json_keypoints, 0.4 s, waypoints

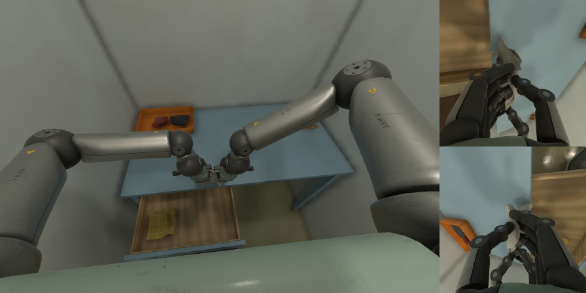R 470 -57 947, 37 13 -92, -93 4 -37, 0, tips 0 -6 142, 23 3 144, 0 12 148, -23 6 145. L 477 36 949, 37 -12 -92, 93 4 37, 0, tips 0 5 143, 23 -6 145, 0 -13 147, -23 -6 145. Base. Head -6 53. Camera 126 -4 1590, 60 -6 -80, -10 -100 0
{"right": {"points": [425.6, -71.8, 1057.6, 479.3, -56.9, 950.9, 460.5, -56.1, 943.5], "thumb": [0.0, -5.7, 142.3], "index": [23.0, 3.2, 144.0], "middle": [0.0, 12.2, 147.6], "ring": [-23.0, 6.0, 145.2]}, "left": {"points": [431.7, 50.4, 1059.9, 486.0, 36.5, 953.3, 467.2, 35.6, 945.7], "thumb": [0.0, 5.3, 142.6], "index": [23.0, -6.2, 144.8], "middle": [0.0, -12.6, 147.4], "ring": [-23.0, -5.5, 145.5]}, "base": [0.0, 0.0, 0.000], "head": [-0.099, 0.919]}

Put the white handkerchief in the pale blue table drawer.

{"right": {"points": [428.0, -73.0, 1056.6, 481.4, -58.0, 949.7, 462.8, -57.2, 942.4], "thumb": [0.0, -0.4, 140.2], "index": [23.0, 3.9, 144.1], "middle": [0.0, 3.4, 144.2], "ring": [-23.0, 4.0, 144.3]}, "left": {"points": [434.1, 49.0, 1058.9, 488.1, 35.5, 952.1, 469.5, 34.7, 944.7], "thumb": [0.0, -1.3, 139.6], "index": [23.0, -5.8, 143.9], "middle": [0.0, -3.6, 144.3], "ring": [-23.0, -3.2, 144.4]}, "base": [-13.7, 13.4, 0.011]}
